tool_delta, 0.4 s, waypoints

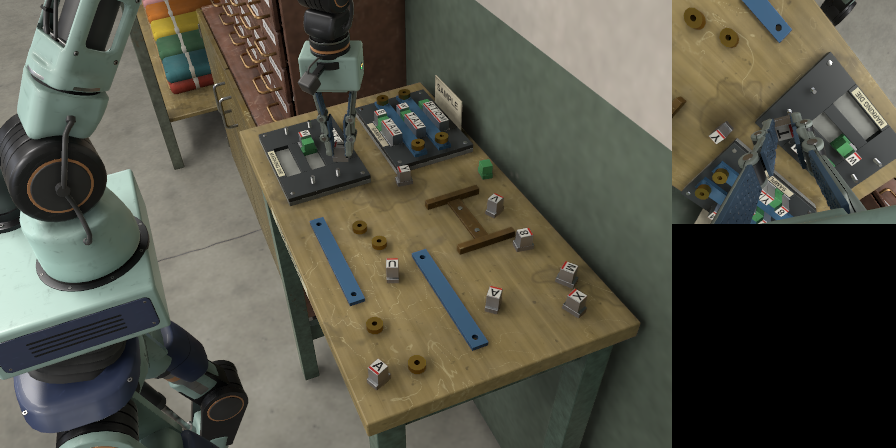R -56 668 933, -1 100 0, -99 -1 16, 20. Base. Camera 1622, -6 68 73, 100 9 0

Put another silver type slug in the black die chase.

R448560507500499451495 B500500500
